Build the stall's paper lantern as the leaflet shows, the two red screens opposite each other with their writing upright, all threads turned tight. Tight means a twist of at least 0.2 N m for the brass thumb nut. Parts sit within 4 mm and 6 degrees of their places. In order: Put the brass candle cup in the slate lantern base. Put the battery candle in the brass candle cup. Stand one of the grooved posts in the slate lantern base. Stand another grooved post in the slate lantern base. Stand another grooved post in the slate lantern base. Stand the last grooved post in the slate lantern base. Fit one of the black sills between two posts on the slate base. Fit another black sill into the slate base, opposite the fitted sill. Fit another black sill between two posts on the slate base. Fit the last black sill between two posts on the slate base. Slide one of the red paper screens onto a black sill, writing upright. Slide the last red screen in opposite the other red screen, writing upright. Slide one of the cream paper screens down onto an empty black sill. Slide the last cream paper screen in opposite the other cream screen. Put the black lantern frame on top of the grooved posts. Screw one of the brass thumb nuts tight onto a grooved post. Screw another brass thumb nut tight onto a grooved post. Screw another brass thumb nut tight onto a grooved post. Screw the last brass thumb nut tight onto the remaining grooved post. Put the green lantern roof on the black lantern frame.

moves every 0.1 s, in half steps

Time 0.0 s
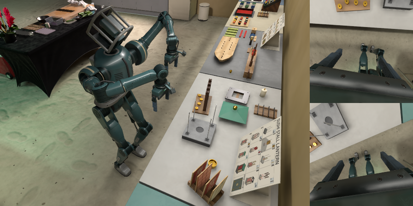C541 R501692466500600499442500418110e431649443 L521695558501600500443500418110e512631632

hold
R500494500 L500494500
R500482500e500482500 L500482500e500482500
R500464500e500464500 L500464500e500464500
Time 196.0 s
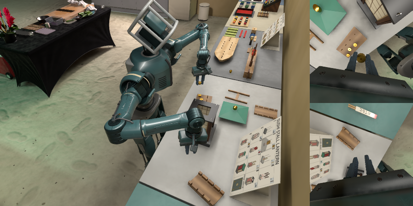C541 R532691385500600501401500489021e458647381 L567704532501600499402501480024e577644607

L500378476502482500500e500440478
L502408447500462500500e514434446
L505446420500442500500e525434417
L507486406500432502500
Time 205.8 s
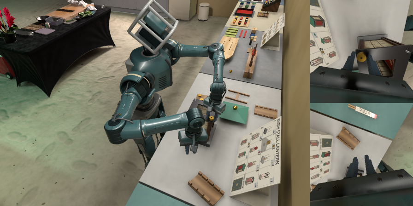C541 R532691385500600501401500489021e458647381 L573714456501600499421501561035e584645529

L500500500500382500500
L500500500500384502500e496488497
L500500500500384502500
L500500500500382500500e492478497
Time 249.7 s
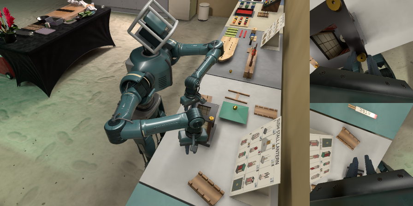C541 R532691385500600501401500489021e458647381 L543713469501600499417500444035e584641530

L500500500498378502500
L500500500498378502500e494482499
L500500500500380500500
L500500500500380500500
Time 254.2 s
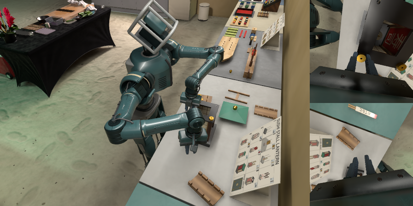C541 R532691385500600501401500489021e458647381 L543713469500600498592499462026e586650531

hold
hold
hold
L500500502500474500500
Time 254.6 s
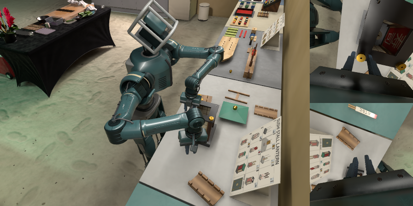C541 R532691385500600501401500489021e458647381 L543713469501600498593499463035e586650531

L500500500500426500500
L500500500500392502500
L500500500498380502500
L500500500498378500500
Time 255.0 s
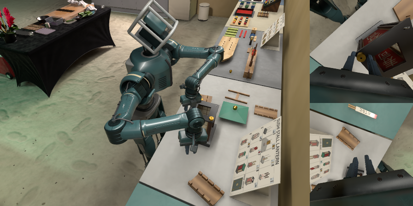C541 R532691385500600501401500489021e458647381 L543713469500600498592500539035e586650531

L500500500500380500500e498490498
L500500500500378502500
L500500500498378502500
L500500500498380500500e498490500
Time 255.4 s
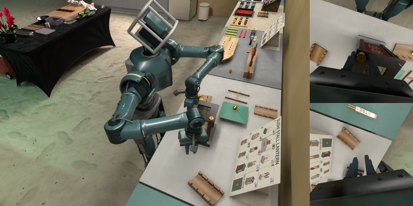C541 R532691385500600501401500489021e458647381 L543713469500600498528502596035e586649531

L500500500500380500500
L500500500500380502500
L500500500500378502500e498488500
L500500500498378500500
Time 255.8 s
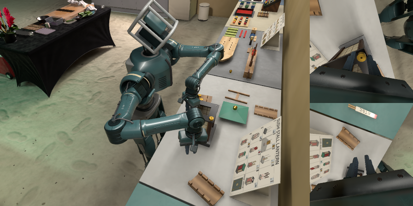C541 R532691385500600501401500489021e458647381 L543713469500600498443501582035e585647531

L500500500498378500500
L500500500500380500500
L500500500500380502500e498488500
L500500500498378502500
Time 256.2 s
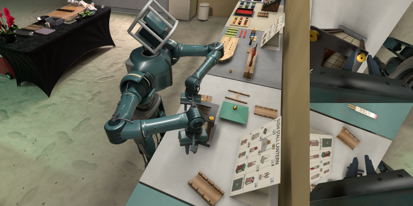C541 R532691385500600501401500489021e458647381 L543713469501600499402501520035e585644530

L500500502498378500500
L500500502500380500500e496486499
L500500500500380502500
L500500498498380502500
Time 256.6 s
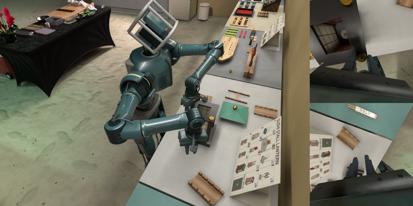C541 R532691385500600501401500489021e458647381 L543713469501600499430499428035e584642530

L500500500498378502500e496484499
L500500500498378500500
L500500500498378500500
L500500500500380502500
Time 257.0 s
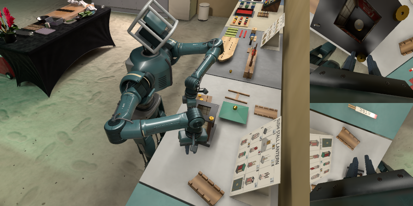C541 R532691385500600501401500489021e458647381 L543713469501600498511498401035e583638530

L500500500500380502500e492480499
L500500500498406500465
L500500500498452500500
L500500500500486500500
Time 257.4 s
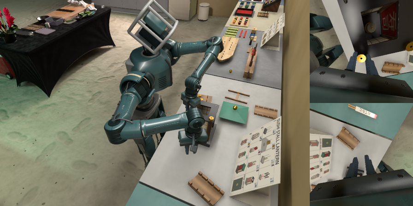C541 R532691385500600501401500489021e458647381 L543713469500600498561498421025e582635530

L500500500
L500500500500528500500
L500500500500574500500
L500500500502608500500e506516501
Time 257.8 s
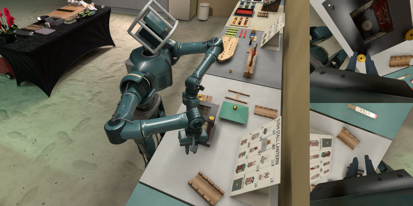C541 R532691385500600501401500489021e458647381 L543713469500600498531498405024e582637530

L500500500502620498500
L500500500502622498500
L500500500502622498500e504512501
L500500502502622500500
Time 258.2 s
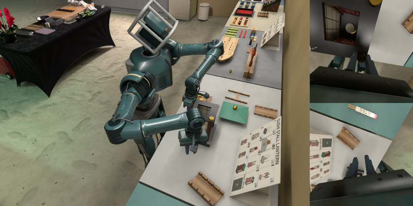C541 R532691385500600501401500489021e458647381 L543713469500600498446498416024e584640530

L500500502502622498500
L500500502502620498500e502512498
L500500502502622498500
L502500502502622498500
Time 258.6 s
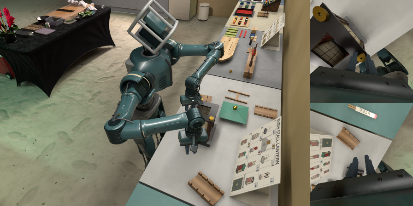C541 R532691385500600501401500489021e458647381 L543713469500600498401500489024e585643530

L502500502502622498500e500508498
L502500502503620496500
L502500502503620496500
L502500502501622496500e500508498
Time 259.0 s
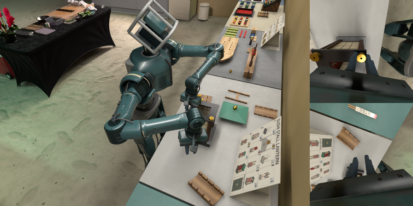C541 R532691385500600501401500489021e458647381 L543713469500600498421501561024e585646530

L502500502500622498500
L502500500500620498500
L502500500500620498500e500502500
L502500500500620498500
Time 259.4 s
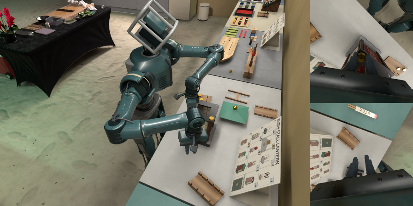C541 R532691385500600501401500489021e458647381 L543713469500600498509502600024e585648531

L502500500500622498500
L502500500500622498500
L502500500501622496500e498500498
L502500500501622496500
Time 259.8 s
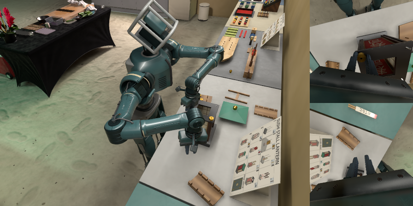C541 R532691385500600501401500489021e458647381 L543714469500600498583501556024e586650531

L502500500502622498500
L502500500502620498500e500504498
L502500498502620498500
L502500498500596498500
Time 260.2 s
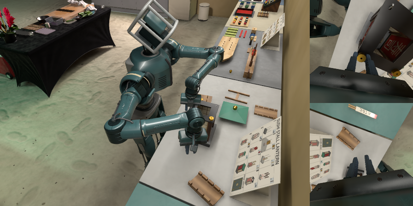C541 R532691385500600501401500489021e458647381 L543714469500600499598500482024e586651531

L502500498500548498500
hold
hold
L500500500500500498511
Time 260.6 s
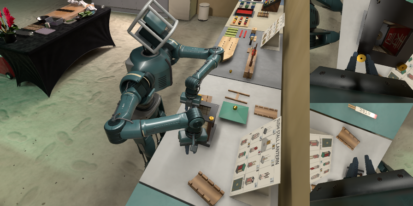C541 R532691385500600501401500489021e458647381 L543714469500600499592499461026e586652531

hold
L500500500
hold
L500500500498492500500
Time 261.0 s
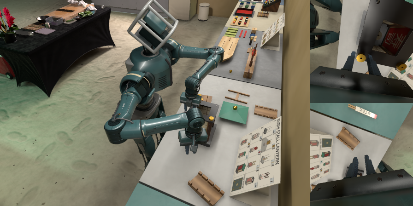C541 R532691385500600501401500489021e458647381 L543714469501600499592499461035e586651530

L500500500498450500500e500490502
L500500500498406502500
L498500500500384502500
L500500500500380502500
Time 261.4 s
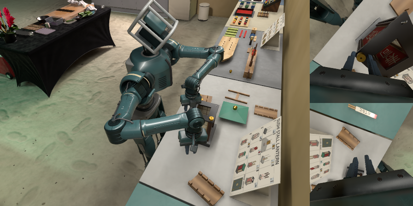C541 R532691385500600501401500489021e458647381 L543714469500600498596500528035e586650531

L500500500500380500500
L500500500498380500500e498486500
L500500500498378500500
L500500500498378500500
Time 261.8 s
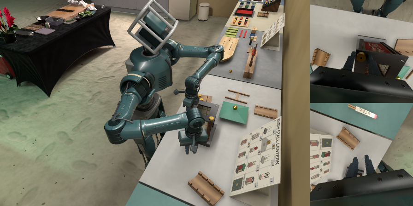C541 R532691385500600501401500489021e458647381 L543714469501600498539501592035e585648531

L500500500500378502500
L500500500500380502500
L500500500498380502500e498490500
L500500500498380500500
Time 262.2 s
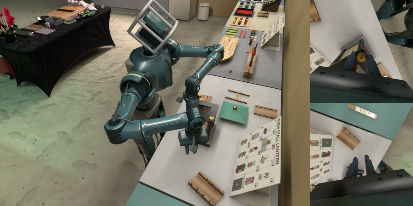C541 R532691385500600501401500489021e458647381 L543714469500600498464502593035e585647531

L500500500500378500500
L500500500500378502500e496488497
L500500500498378502500
L500500500498380500500
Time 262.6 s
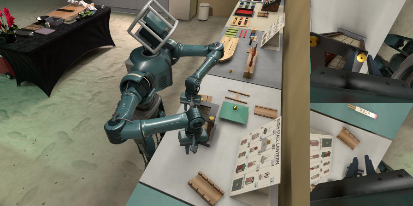C541 R532691385500600501401500489021e458647381 L543714469501600498402501520035e585645530

L500500500500380500500
L500500500500380502500e496486499
L500500500498378502500
L500500500498378500500
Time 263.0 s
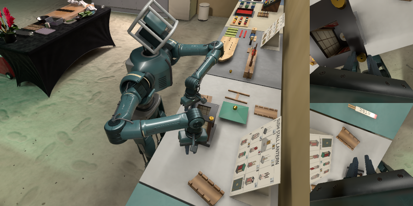C541 R532691385500600501401500489021e458647381 L543714469501600498423499437035e584642530

L500500500498378500500
L500500500498380502500e496486499
L500500500498380502500
L500500500500380502500
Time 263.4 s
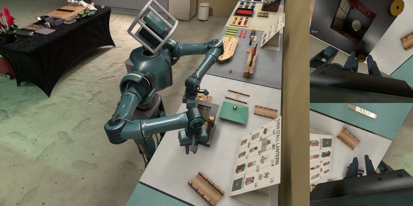C541 R532691385500600501401500489021e458647381 L543714469501600498500498400035e583640530

L500500500500378502500e492482497
L500500500498386500465
L500500500498428500500
L500500502500474500500
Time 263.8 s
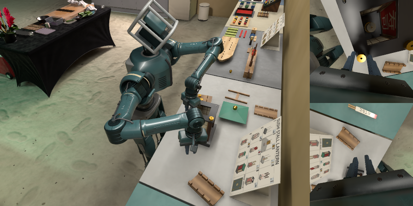C541 R532691385500600501401500489021e458647381 L543714469501600498560498420035e582636530

hold
L500500500500500500500
hold
hold
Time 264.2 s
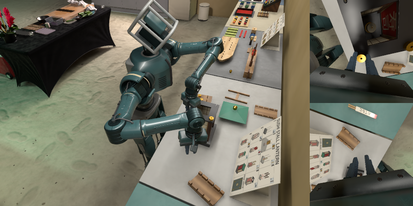C541 R532691385500600501401500489021e458647381 L543714469501600498561498421025e582636530

hold
L500500500500508500500
L500500500500550500500
L500500500502594500500e504512501
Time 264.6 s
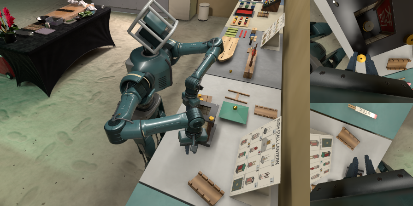C541 R532691385500600501401500489021e458647381 L543714469500600498549498413024e583637530

L500500500502616498500
L500500500502620498500
L500500500502622500500e504514501
L500500502502622500500
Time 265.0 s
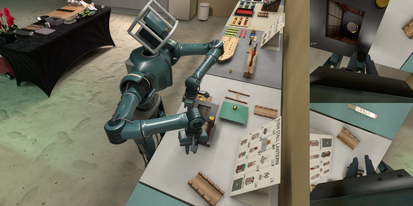C541 R532691385500600501401500489021e458647381 L543714469500600498455498411024e584641530

L500500502502620498500
L500500502502620498500e502512498
L500500502502622498500
L500500502502622498500
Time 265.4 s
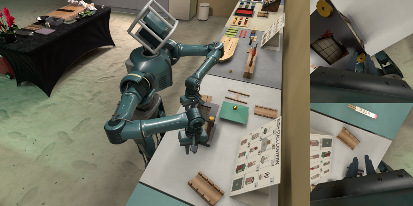C541 R532691385500600501401500489021e458647381 L543714468500600498402499479024e585644530

L502500502503622496500e500506498
L502500502503622496500
L502500502503620496500
L502500502502620498500e500506498
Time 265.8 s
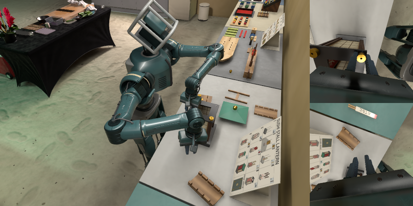C541 R532691385500600501401500489021e458647381 L543714469500600498415501553024e585646530

L502500502500622498500
L502500502500622498500
L504500501501622496500e500502500
L504500501501622496500
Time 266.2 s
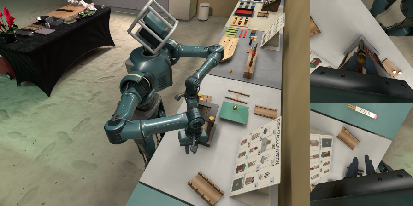C541 R532692385500600501401500489021e458647381 L543714469500600498499502600024e585648531

L504500501501622496500
L504498501500620498500
L502500500502622498500e500504498
L502500500502622498500
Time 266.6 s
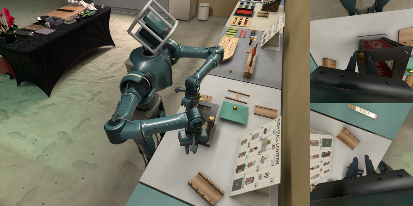C541 R532691385500600501401500489021e458647381 L543714469500600498577501564024e586650531

L502500498500620498500
L502498498500620498500e500500500
L502500498500620498500
L502500498501614496500
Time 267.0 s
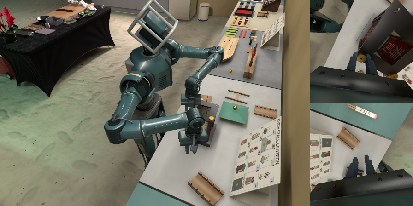C541 R532691385500600501401500489021e458647381 L543714469500600498600500493024e586651531

L502500498500574498500
L500498498500528498500
hold
hold
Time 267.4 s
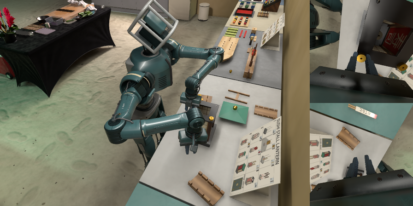C541 R532691385500600501401500489021e458647381 L543714469500600499592499461024e586652531

L500498498500500498511
hold
L500500500
hold
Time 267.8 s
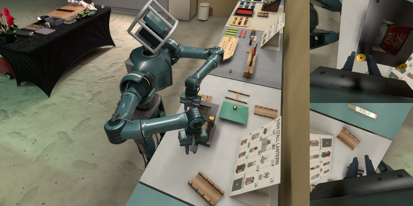C541 R532691385500600501401500489021e458647381 L543714469501600499592499461035e586651530

L500502502498472500500
L500500500498426502500e500492502
L500500500500392502500
L500500500500380500500
